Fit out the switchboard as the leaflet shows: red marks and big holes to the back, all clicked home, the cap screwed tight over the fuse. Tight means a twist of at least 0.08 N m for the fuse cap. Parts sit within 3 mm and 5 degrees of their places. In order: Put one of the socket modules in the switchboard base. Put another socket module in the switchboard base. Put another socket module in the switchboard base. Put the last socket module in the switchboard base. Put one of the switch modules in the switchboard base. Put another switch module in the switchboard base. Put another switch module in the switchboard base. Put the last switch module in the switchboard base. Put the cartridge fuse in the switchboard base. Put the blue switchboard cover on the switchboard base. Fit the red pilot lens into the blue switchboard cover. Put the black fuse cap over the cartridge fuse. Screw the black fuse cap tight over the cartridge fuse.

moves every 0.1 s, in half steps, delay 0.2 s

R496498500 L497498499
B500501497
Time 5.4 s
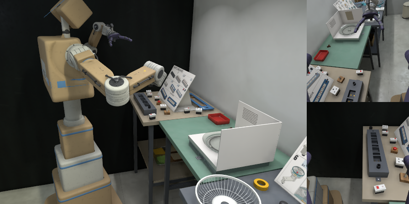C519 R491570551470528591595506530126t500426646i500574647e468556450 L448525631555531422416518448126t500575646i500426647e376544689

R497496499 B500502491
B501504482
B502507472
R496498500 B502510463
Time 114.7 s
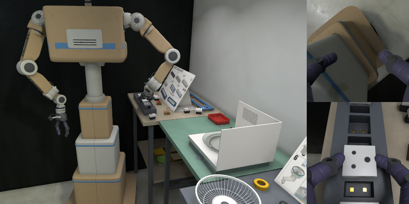C519 R488631637481565573597499525038t500475645i500529646e532541588 L353670575502598482415511552058t500538646i500463647e320556564

hold
Rt500529487i500457479
Rt500510497i500483496
Rt500499500i500501500
Rt500497500i500503500
R498494501t500496500i500504500
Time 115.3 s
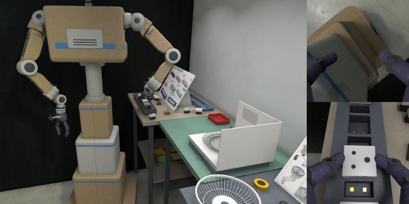C519 R488630637481566573597499525039t500474645i500530646e533541588 L353670575502598482415511552058t500538646i500463647e320556564

Rt500490500i500508500
Rt500490500
Rt500493501i500503500
R499498498
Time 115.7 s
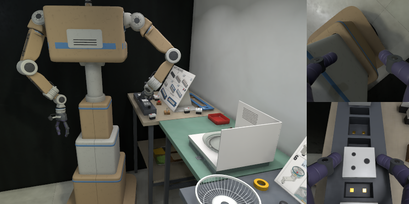C519 R488630637481565573597500525053t500467645i500536647e533541588 L353670575502598482415511552058t500538646i500463647e320556564

R499486498
R499474498500498500500e515484510
R500464500497492499500
R500462500495484499500
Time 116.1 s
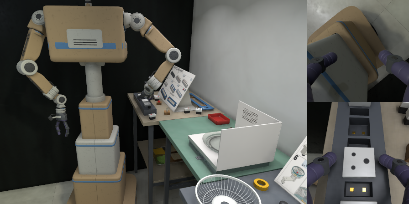C519 R488628637481566573597500525059t500462646i500537647e533540588 L353670575502598482415511552058t500538646i500463647e320556564

R501470497489474497500
R502480496488466496500
R506484494487462494500
R506484491486462492500
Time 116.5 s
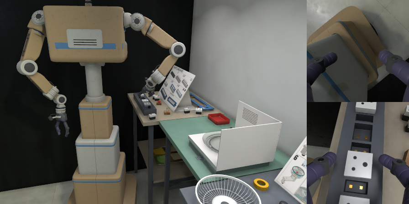C519 R489622636473570566592500538059t500462646i500537647e540532592 L353670575502598482415511552058t500538646i500463647e320556564

R509486488486462492500
R510486485488462491500
R511486484488462491500
R513488483488462491500
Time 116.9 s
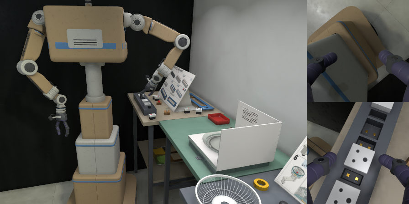C519 R490620634461577551579499561059t500462646i500537647e546520597 L353670575502598482415511552058t500538646i500463647e320556564

R514490480489462490500
R515490479490462487500
R519490477490462487500
R519492474492462486500
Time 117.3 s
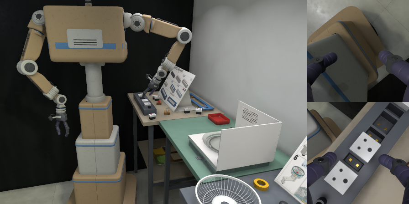C519 R493618629456583533559499580059t500462646i500537647e549511599 L353670575502598482415511552058t500538646i500463647e320556564

R522492475492464486500
R524494474493464485500
R526494473493462485500
R527494472495462484500
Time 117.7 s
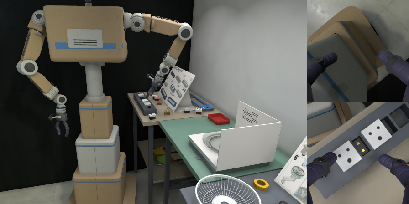C519 R498617623458589517536499593059t500462646i500537647e551505600 L353670575502598482415511552058t500538646i500463647e320556564

R530496472496464486500
R535498472498464485500
R536498474498464485500
R537498473500462484500
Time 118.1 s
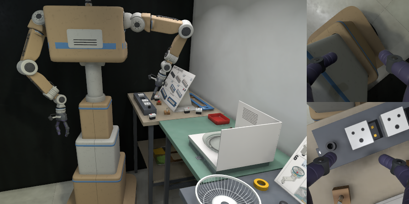C519 R505616617465593504510499599059t500462646i500537647e551501600 L353670575502598482415511552058t500538646i500463647e320556564

R542498472501462483500
R543500474502464485500
R546502475502464485500
R551502476502464485500
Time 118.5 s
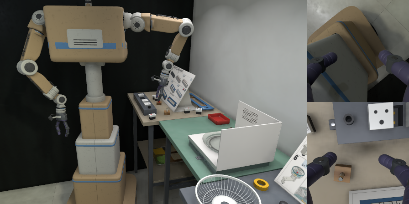C519 R514617611475597497483499599059t500462646i500537647e551499599 L353670575502598482415511552058t500538646i500463647e320556564

R555502479505464485500
R558504479507462484500
R557504482508464486500
R562504483508464486500
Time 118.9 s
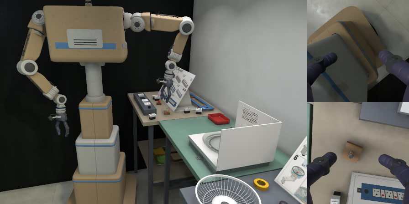C519 R525618607487599495458499591059t500462646i500537647e552496598 L353670575502598482415511552058t500538646i500463647e320556564

R566506486508464486500
R569508491511464487500
R573508493512464488500
R577508496512464488500
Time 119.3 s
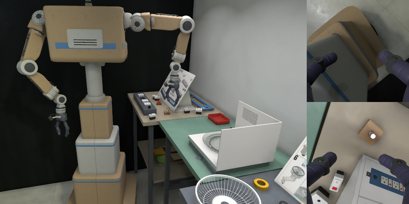C519 R539620604497600498435500576059t500462646i500537647e552494597 L353670575502598482415511552058t500538646i500463647e320556564

R581510498512464488500
R585510502513464490500
R589512507514464492500
R591512511514464492500
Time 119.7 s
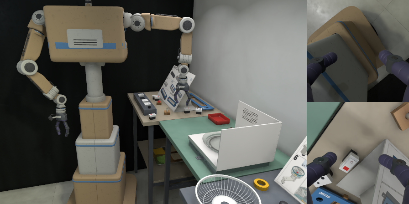C519 R556622603504600507417499556059t500462646i500537647e552495597 L353670575502598482415511552058t500538646i500463647e320556564

R595514515514464492500
R595512518515466493500
R575510516511472496500
R551506511509482495500
